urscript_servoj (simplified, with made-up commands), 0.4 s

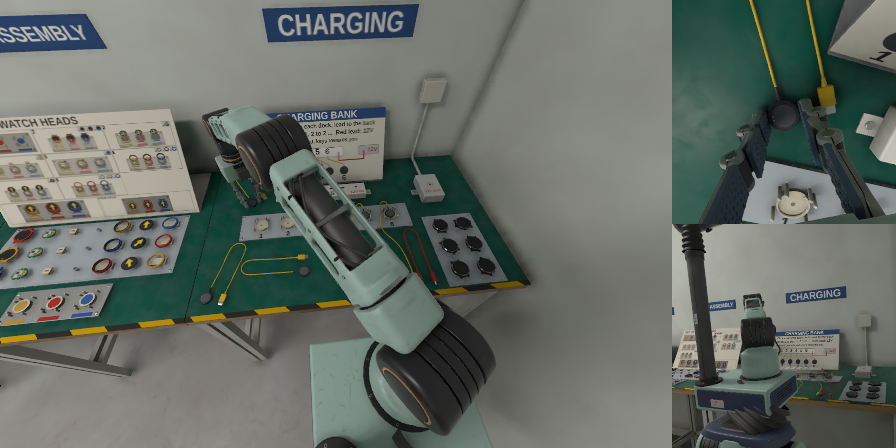R joints -33 65 -3 49 3 65 0, 608 354 25, 1 0 -100, 50 -86 1, 33. Torso joints 322. Base. Camera -6 127 650, 60 -7 -79, -11 -99 0
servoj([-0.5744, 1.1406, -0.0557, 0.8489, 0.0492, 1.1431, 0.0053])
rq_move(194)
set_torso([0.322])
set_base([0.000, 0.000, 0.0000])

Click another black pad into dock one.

servoj([-0.5727, 1.1447, -0.0552, 0.8411, 0.0507, 1.1498, 0.0069])
rq_move(205)
set_base([0.000, 0.000, -0.0001])
